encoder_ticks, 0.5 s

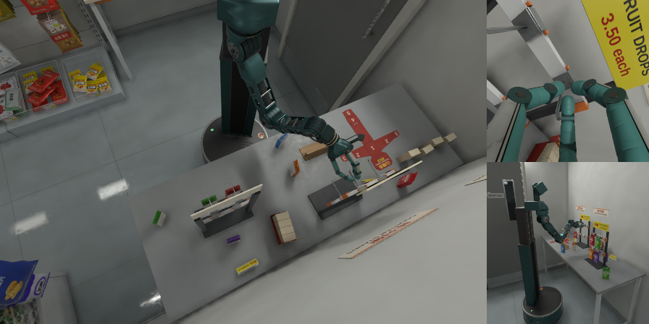R joints -48 32 109 21 -78 57, 501 475 326, 83 54 -14, 53 -69 50, 11, tips 0 -14 153, 12 7 153, -12 7 153. Torso joints 670. Base. Camera 832 19 1226, -35 3 -94, -10 99 7
1496,2409,3288,2283,1156,2694,11,0,-14,153,12,7,153,-12,7,153,670,0,0,2048

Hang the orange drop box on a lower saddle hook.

1485,2400,3350,2270,1109,2719,12,0,-14,152,12,8,153,-12,7,153,670,0,0,2048
